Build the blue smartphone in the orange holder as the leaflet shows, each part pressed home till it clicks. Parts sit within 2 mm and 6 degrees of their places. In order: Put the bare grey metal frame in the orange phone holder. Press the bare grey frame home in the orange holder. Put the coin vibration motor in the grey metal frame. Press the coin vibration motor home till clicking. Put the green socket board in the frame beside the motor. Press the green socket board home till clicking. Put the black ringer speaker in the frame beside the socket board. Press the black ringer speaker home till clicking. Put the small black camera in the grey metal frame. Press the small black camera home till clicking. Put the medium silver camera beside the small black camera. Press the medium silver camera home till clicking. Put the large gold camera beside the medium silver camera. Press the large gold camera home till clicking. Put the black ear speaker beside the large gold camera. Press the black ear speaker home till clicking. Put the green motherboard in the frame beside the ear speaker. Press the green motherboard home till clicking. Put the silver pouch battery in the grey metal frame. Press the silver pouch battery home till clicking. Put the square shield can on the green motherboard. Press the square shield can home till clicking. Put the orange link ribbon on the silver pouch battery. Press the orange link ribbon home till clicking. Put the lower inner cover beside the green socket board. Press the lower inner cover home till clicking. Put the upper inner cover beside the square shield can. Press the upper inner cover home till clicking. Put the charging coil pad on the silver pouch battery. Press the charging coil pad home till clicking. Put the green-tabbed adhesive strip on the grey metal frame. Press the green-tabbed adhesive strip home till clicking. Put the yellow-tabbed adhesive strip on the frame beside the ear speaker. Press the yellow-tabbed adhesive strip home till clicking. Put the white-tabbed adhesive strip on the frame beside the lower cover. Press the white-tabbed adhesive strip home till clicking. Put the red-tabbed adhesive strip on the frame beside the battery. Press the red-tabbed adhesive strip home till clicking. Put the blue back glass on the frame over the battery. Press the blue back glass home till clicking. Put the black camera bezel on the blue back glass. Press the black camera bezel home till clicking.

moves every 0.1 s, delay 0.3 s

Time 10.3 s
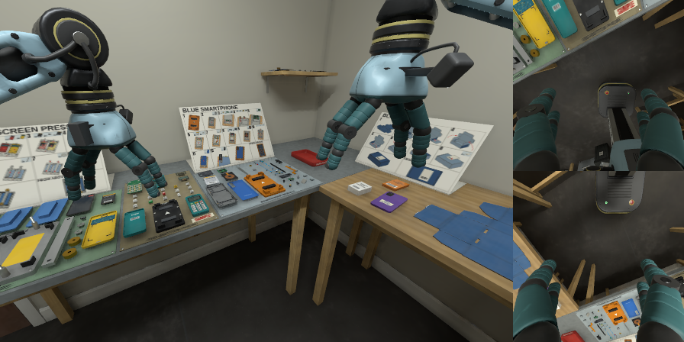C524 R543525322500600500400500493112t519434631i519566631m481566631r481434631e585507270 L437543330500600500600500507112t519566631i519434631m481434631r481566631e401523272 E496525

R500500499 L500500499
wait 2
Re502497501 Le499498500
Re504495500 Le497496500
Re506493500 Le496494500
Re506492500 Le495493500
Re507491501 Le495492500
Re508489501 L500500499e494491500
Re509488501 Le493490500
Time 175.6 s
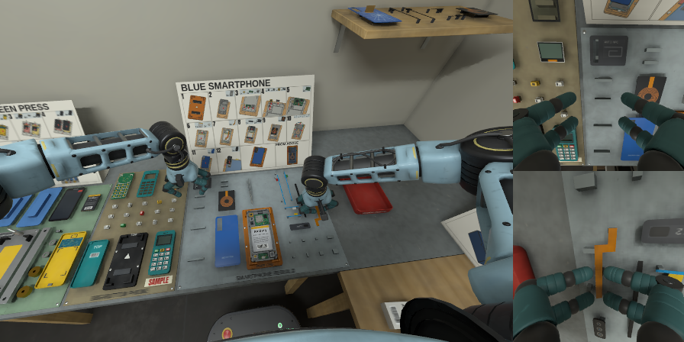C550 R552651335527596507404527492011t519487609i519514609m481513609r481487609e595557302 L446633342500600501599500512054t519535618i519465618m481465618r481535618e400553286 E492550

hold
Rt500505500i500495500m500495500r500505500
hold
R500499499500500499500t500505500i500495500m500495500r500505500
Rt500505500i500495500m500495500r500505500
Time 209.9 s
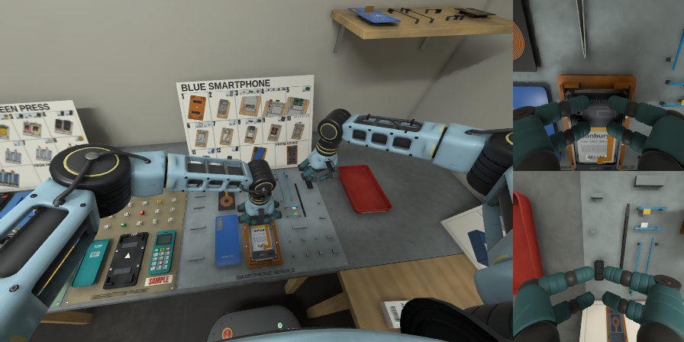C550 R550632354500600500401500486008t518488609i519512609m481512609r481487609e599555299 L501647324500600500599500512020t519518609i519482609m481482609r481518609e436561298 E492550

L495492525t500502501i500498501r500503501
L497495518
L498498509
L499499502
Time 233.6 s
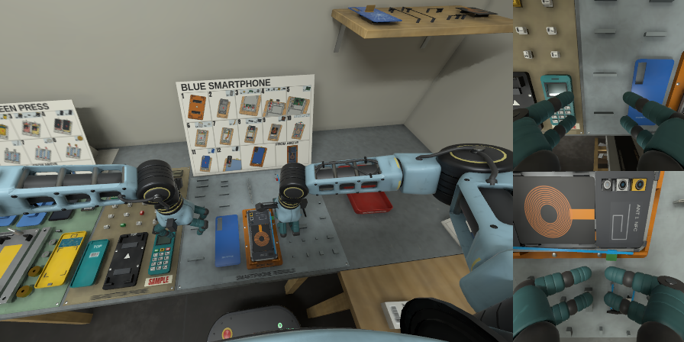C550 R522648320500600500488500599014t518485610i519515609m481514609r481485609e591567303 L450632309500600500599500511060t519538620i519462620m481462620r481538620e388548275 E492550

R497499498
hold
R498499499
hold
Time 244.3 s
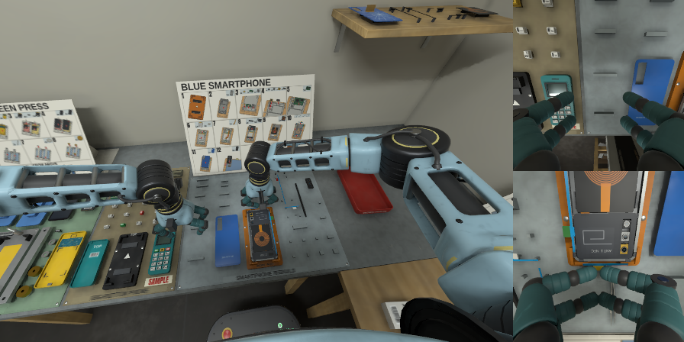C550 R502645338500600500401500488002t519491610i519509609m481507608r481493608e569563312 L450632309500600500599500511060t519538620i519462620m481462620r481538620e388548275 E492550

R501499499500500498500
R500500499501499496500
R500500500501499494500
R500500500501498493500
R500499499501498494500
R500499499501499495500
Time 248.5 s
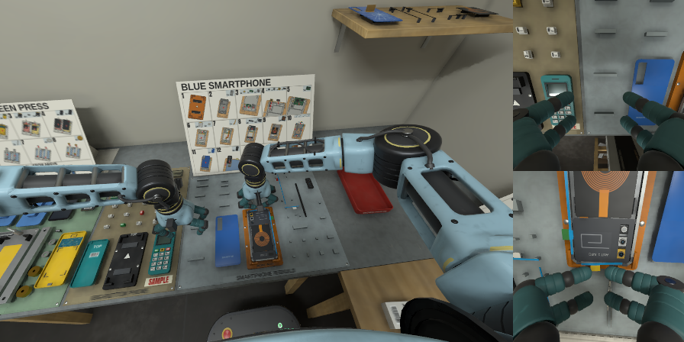C550 R500645336503600501401503485014t519485610i519515610m481515609r481485609e567564312 L450632309500600500599500511060t519538620i519462620m481462620r481538620e388548275 E492550

R500504499
R500504499
hold
hold
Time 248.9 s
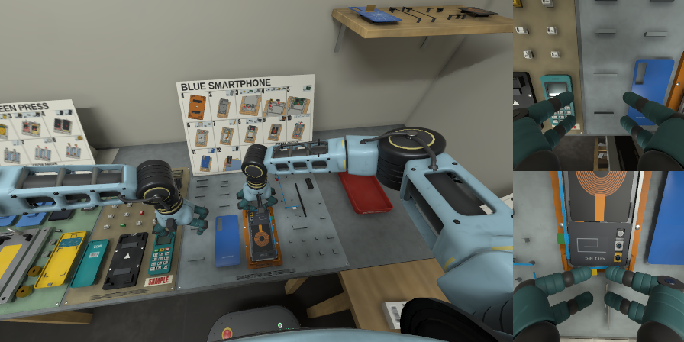C550 R500646335500600500401500485014t519485610i519515610m481515609r481485609e568564312 L450632309500600500599500511060t519538620i519462620m481462620r481538620e388548275 E492550

R501502499500502500500
R501502499500505500500
R502502499500507500500
R502502499501507500500e500499500
hold
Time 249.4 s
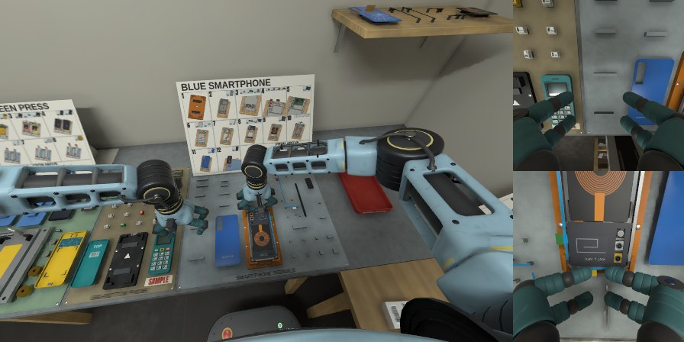C550 R500646335501600500401500486014t519485609i519514609m481515609r481485609e568565312 L450632309500600500599500511060t519538620i519462620m481462620r481538620e388548275 E492550

hold
R500502499500501500500i500501501
hold
hold
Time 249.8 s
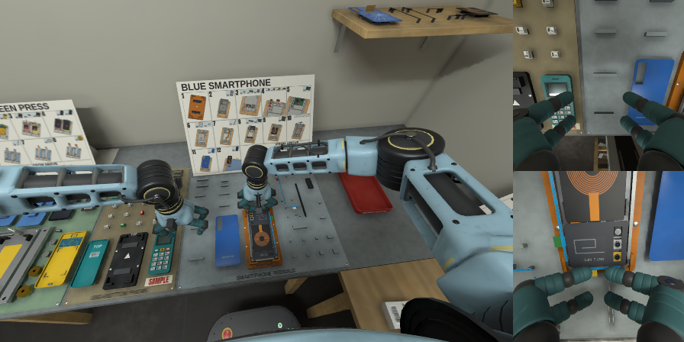C550 R500647335501600500400501493013t519485609i519514609m481515609r481485609e568564312 L450632309500600500599500511060t519538620i519462620m481462620r481538620e388548275 E492550

hold
R501502499500504500500t500500501
R502502499500507500500i500502501
R502502499501507500500
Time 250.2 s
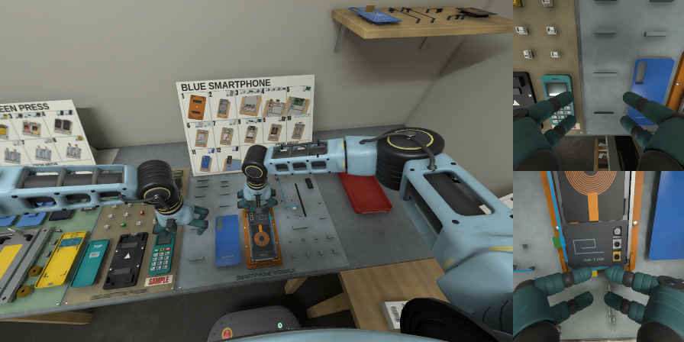C550 R500647336501600500400501493013t519485609i519514609m481515609r481485609e567565312 L450632309500600500599500511060t519538620i519462620m481462620r481538620e388548275 E492550

R501502498
Ri500502502
hold
hold
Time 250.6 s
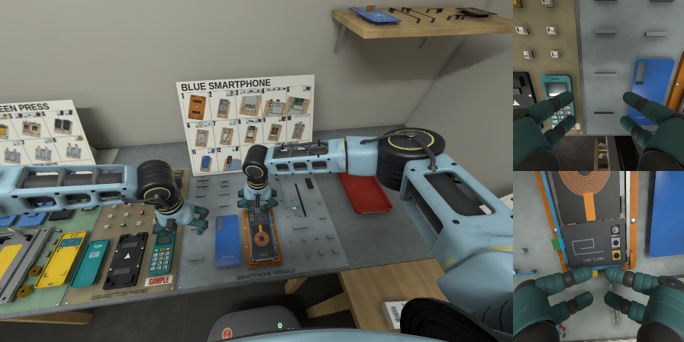C550 R501647336501600500400501500013t519486609i519515608m481515609r481485609e568565312 L450632309500600500599500511060t519538620i519462620m481462620r481538620e388548275 E492550

R500503498t500499501
R500505498
R500507498
R500509498i500502503
R500508498500500500500t500499502
R500508498
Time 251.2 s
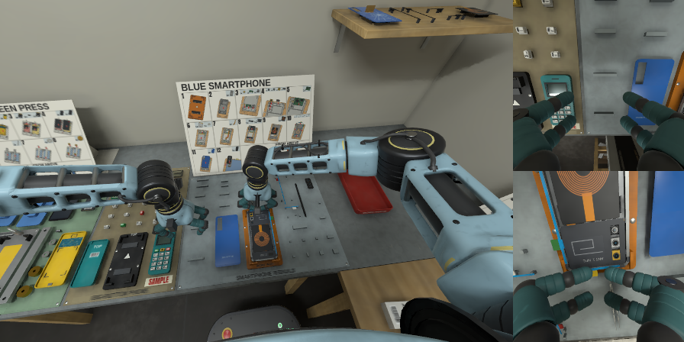C550 R500647336501600500400501500013t519486609i519514608m481515609r481485609e568565312 L450632309500600500599500511060t519538620i519462620m481462620r481538620e388548275 E492550

Ri500503504
R500506498t499499503
R500499498
R501491497t500498504i500504505
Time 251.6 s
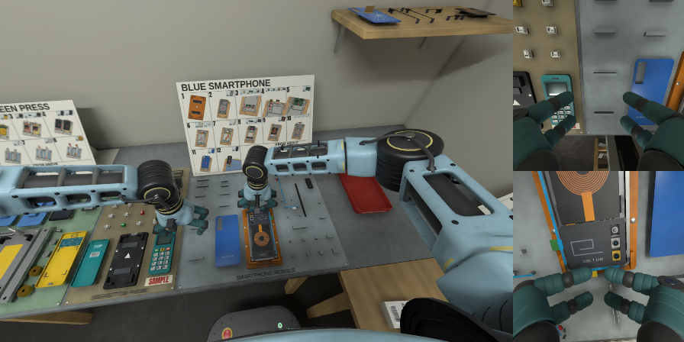C550 R500647336500600500400500500013t519486608i519514608m481515609r481485609e567565312 L450632310500600500599500511060t519538620i519462620m481462620r481538620e388548276 E492550

R501486489
R501485480i500501502
R501488473t500501499i500499498e507491500
R500492473t500501498i500498497
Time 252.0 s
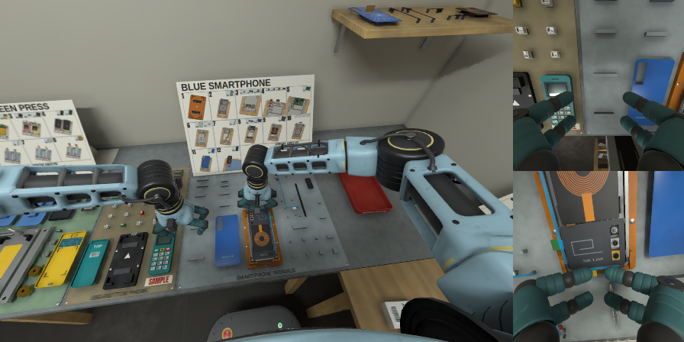C550 R501646335501600499400501500016t518485611i519516611m481515609r481485609e569564311 L450632309500600500599500511060t519538620i519462620m481462620r481538620e388548275 E492550

R500496481t500501498
hold
hold
hold
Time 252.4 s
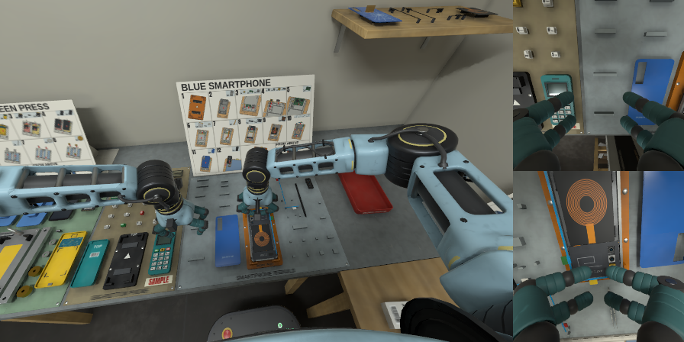C550 R500642327500600501400500500015t518485610i519516610m481515609r481485609e571562312 L450632309500600500599500511060t519538620i519462620m481462620r481538620e388548275 E492550

hold
R508499501
R518500505501499500500
R535500512502497500500
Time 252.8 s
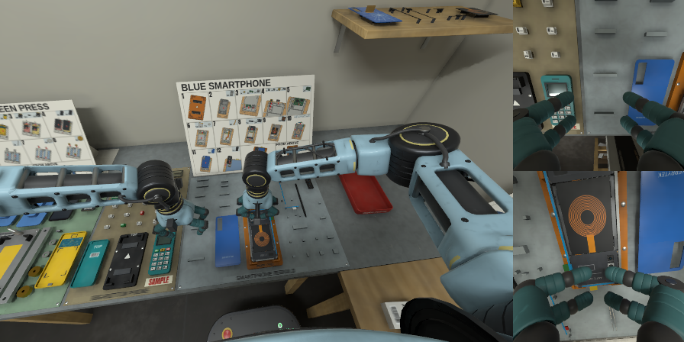C550 R500642326501600500400501500014t518485610i519515609m481515609r481485609e571562311 L450632309500600500599500511060t519538620i519462620m481462620r481538620e388548275 E492550

R549500518502495500500
R559500521503495501500
R560500521503495501500e543493482
R552501518502496500500e534492484
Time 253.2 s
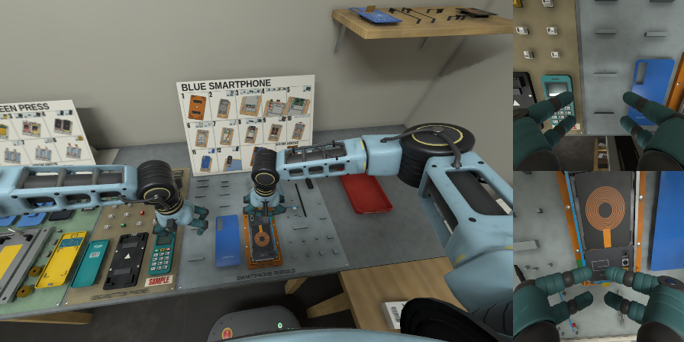C550 R510642329500600502400500497014t518485610i519515609m481515609r481485609e580561309 L450632309500600500599500511060t519538620i519462620m481462620r481538620e388548275 E492550

R539501514502496499500
R525502509
R515503505
R507503502
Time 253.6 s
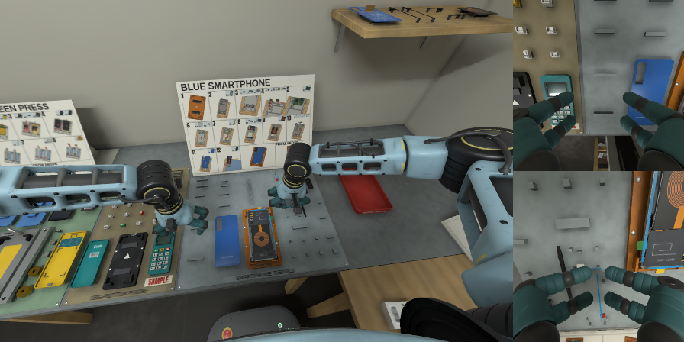C550 R528642336499600505400499492014t518485610i519515609m481515609r481485609e593558303 L450632309500600500599500511060t519538620i519462620m481462620r481538620e388548275 E492550

hold
hold
hold
R500499499
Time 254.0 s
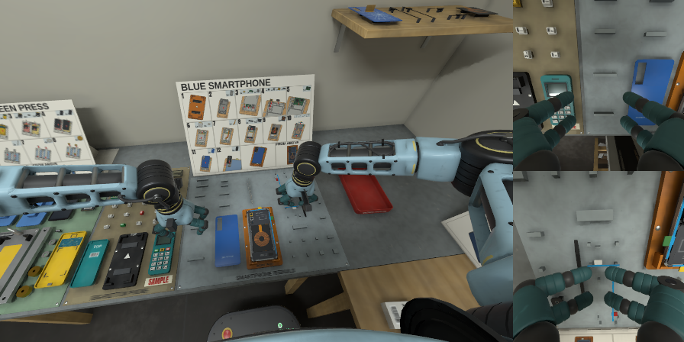C550 R532643338500600505400500491014t518485610i519515609m481515609r481485609e595558302 L450632309500600500599500511060t519538620i519462620m481462620r481538620e388548275 E492550

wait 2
R500505500500499500500
R500510500
R500515500500498500500
R500515500
R500513500
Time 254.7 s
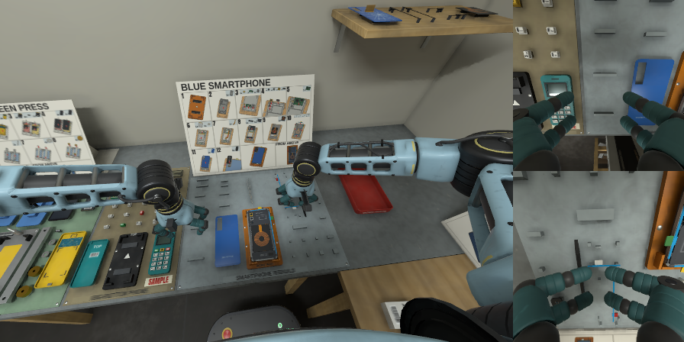C550 R532644338500600505400500490014t518485610i519515609m481515609r481485609e595558302 L450632309500600500599500511060t519538620i519462620m481462620r481538620e388548275 E492550

R500511500
R500507499
R500505499
hold
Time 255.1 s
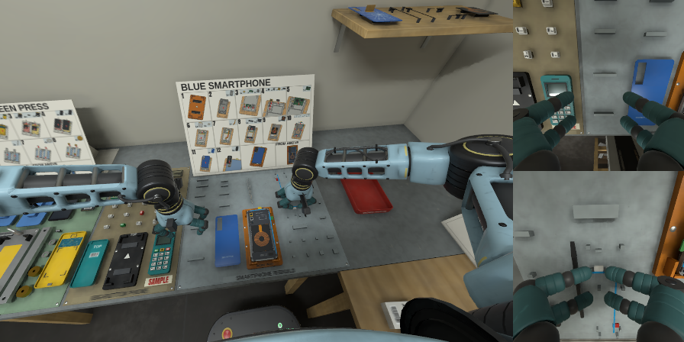C550 R532649338500600505401500489014t518485610i519515609m481515609r481485609e593561303 L450632309500600500599500511060t519538620i519462620m481462620r481538620e388548275 E492550

hold
hold
Rt500506500i500495500m500495500r500505500
hold
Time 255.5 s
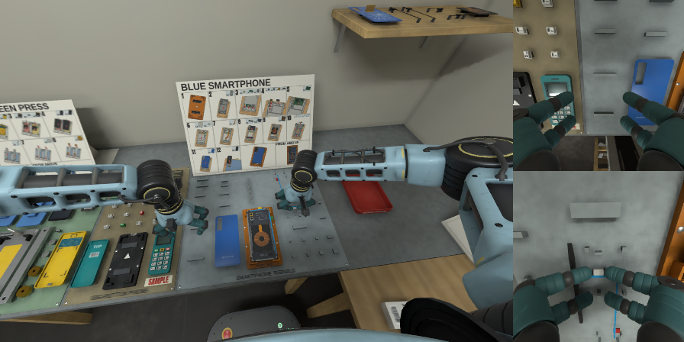C550 R532651338500600505401500489014t518485610i519515609m481515609r481485609e593562303 L450632309500600500599500511060t519538620i519462620m481462620r481538620e388548275 E492550

Ri500495500m500495500r500505500
Rt500506500i500495500m500495500r500505500
Rt500505500i500495500m500495500r500505500
Rt500500499i500499500m500495500r500505500
R500501500t500502497i500497497m500499498r500501498
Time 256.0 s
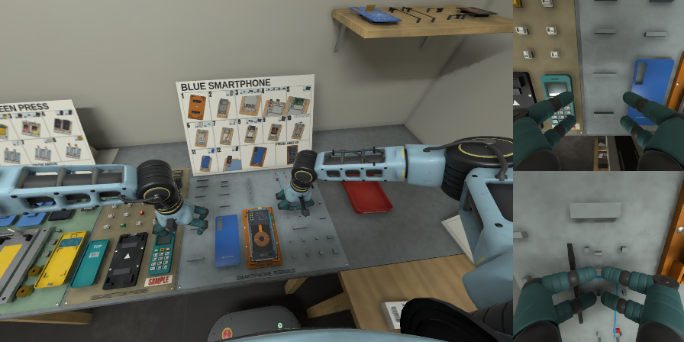C550 R532651338500600505401500489003t518491610i519510609m481509609r481491609e593562303 L450632309500600500599500511060t519538620i519462620m481462620r481538620e388548275 E492550

Rt500503497i500495496m500498497r500502497
hold
Rr500503498
hold
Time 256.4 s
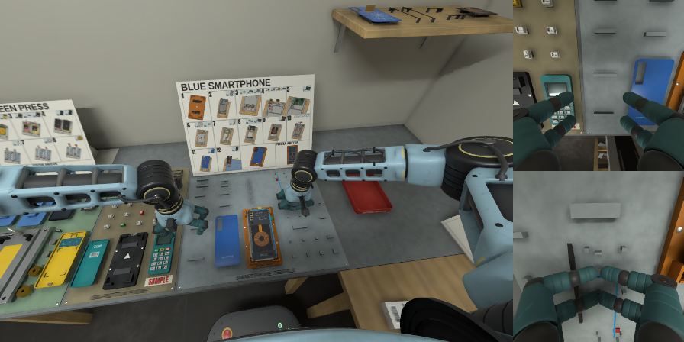C550 R532651338500600505401500489002t518492609i519510609m481507609r481493609e593562303 L450632309500600500599500511060t519538620i519462620m481462620r481538620e388548275 E492550

hold
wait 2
R500497499
R500493499
R499486496
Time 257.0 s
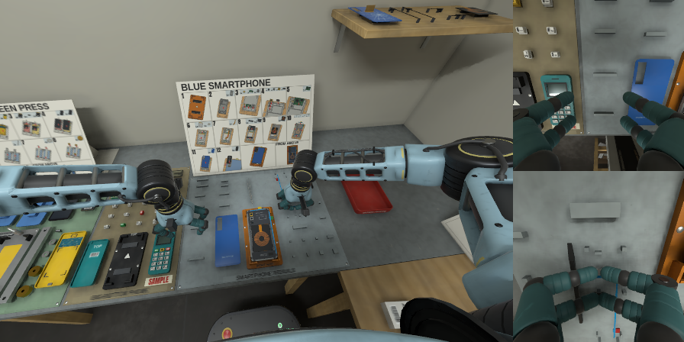C550 R532651338500600505401500489002t518492609i519510609m481507608r481494608e593562303 L450632309500600500599500511060t519538620i519462620m481462620r481538620e388548275 E492550

R496480491
R487480475
R477483459
R469490446e490499506
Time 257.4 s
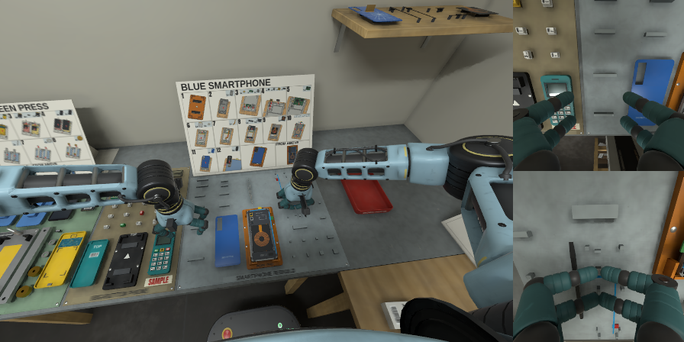C550 R531647337500600505401500489002t519492610i519510610m481507608r481494608e594560302 L450632309500600500599500511060t519538620i519462620m481462620r481538620e388548275 E492550

R466494440e485500509
R465497437e480505511
R466498437e476508512
R468499442e473511512
